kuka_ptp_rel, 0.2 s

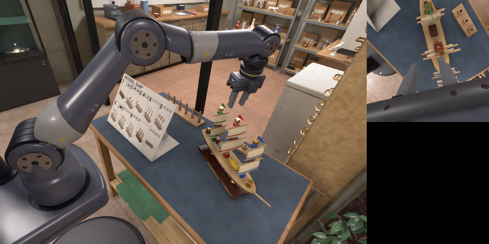R joints 24 51 37 8 92 87, 626 -211 1143, 5 13 -99, 94 -35 0, 38. Torso joints 576. Base. Camera 59 -479 1506, 58 53 -62, 71 -70 8

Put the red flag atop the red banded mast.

PTP_REL {A1 0.31, A2 -8.81, A3 11.18, A4 -0.10, A5 -2.35, A6 -0.63}
GRIP(73.8)
